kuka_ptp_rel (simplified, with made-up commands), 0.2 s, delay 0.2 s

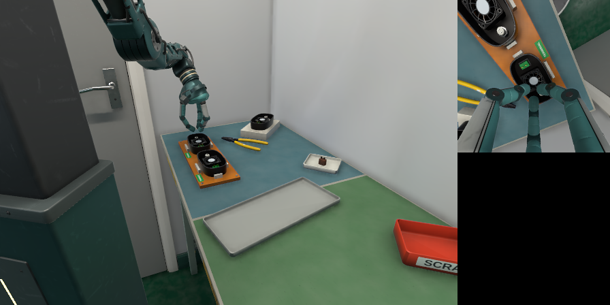R joints -6 28 56 -33 -106 -59, 495 -15 890, 1 0 -100, 47 88 1, 14, tips 0 -16 152, 13 8 152, -13 8 152. Torso joints 834. Base. Camera -334 -347 1210, 87 23 -43, 24 -97 -4

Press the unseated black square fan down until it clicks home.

PTP_REL {A1 0.12, A2 1.14, A3 0.27, A4 -0.47, A5 -2.17, A6 -1.81}
GRIP(67.8)
SET_thumb({thumb_x 0.0, thumb_y -11.2, thumb_z 0.1})
SET_index({index_x 9.2, index_y 5.0, index_z 0.0})
SET_middle({middle_x -10.2, middle_y 6.0, middle_z 0.0})
